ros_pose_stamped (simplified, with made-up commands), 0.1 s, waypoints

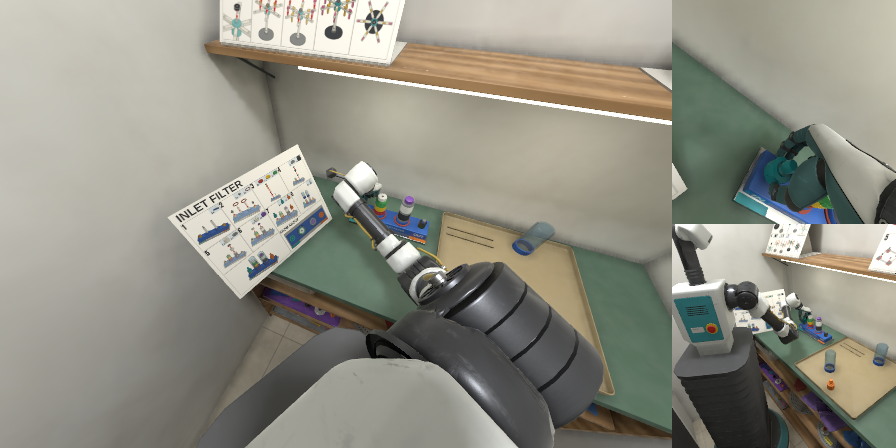R 462 -495 76, 0 0 -100, 49 -87 0, 36, tips 15 21 124, 24 72 126, 7 72 126, -10 42 56, -22 42 51. Base. Head -38 50. Camera 59 -52 669, 49 -39 -77, -62 -79 1
pose: {position: {x: 0.4617, y: -0.4950, z: 0.0764}, orientation: {x: -0.968, y: -0.252, z: 0.000, w: 0.001}}
gripper: {position: 0.0359}
thumb: {thumb_x: 0.0149, thumb_y: 0.0208, thumb_z: 0.1245}
index: {index_x: 0.0242, index_y: 0.0719, index_z: 0.1258}
middle: {middle_x: 0.0068, middle_y: 0.0715, middle_z: 0.1258}
ring: {ring_x: -0.0097, ring_y: 0.0421, ring_z: 0.0562}
little: {little_x: -0.0219, little_y: 0.0420, little_z: 0.0508}
base: {forward: 0.0000, left: 0.0000, turn_left: 0.000}
head: {pan: -0.664, tilt: 0.872}

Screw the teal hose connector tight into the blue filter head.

pose: {position: {x: 0.4606, y: -0.4950, z: 0.0772}, orientation: {x: -0.876, y: -0.483, z: 0.001, w: 0.001}}
gripper: {position: 0.0374}
thumb: {thumb_x: 0.0149, thumb_y: 0.0200, thumb_z: 0.1245}
index: {index_x: 0.0242, index_y: 0.0727, index_z: 0.1258}
middle: {middle_x: 0.0068, middle_y: 0.0735, middle_z: 0.1258}
ring: {ring_x: -0.0097, ring_y: 0.0421, ring_z: 0.0572}
little: {little_x: -0.0213, little_y: 0.0412, little_z: 0.0513}
head: {pan: -0.661, tilt: 0.873}
